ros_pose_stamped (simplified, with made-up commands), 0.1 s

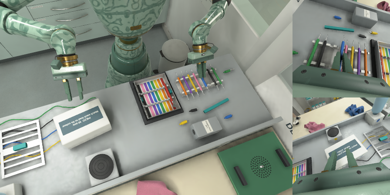R 496 -346 1079, 73 -12 -67, -16 -99 0, 30. L 485 234 942, 68 0 -73, 1 -100 1, 8. Base. Camera 872 -238 1760, -39 19 -90, 32 94 6
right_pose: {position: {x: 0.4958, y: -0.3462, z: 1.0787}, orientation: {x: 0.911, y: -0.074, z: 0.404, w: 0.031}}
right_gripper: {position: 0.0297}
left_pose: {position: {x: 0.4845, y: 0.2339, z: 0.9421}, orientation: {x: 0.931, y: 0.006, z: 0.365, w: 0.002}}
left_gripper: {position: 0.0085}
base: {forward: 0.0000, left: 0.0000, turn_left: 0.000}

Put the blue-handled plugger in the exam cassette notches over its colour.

right_pose: {position: {x: 0.4960, y: -0.3468, z: 1.0781}, orientation: {x: 0.911, y: -0.074, z: 0.404, w: 0.031}}
left_pose: {position: {x: 0.4867, y: 0.1924, z: 0.9637}, orientation: {x: 0.931, y: 0.007, z: 0.365, w: 0.001}}
left_gripper: {position: 0.0000}
